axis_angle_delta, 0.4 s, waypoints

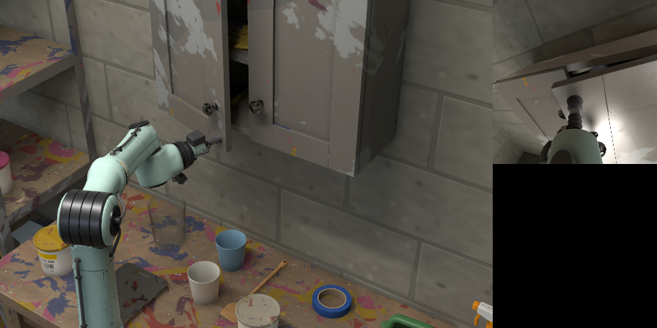R 805 37 1454, 96 -27 0, 27 96 6, 0. Camera -450 -933 2448, 68 48 -56, 57 -82 -2

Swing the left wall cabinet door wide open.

position: -7.9 3.8 0.0; rotation: 0.00 0.00 -1.00 13.3
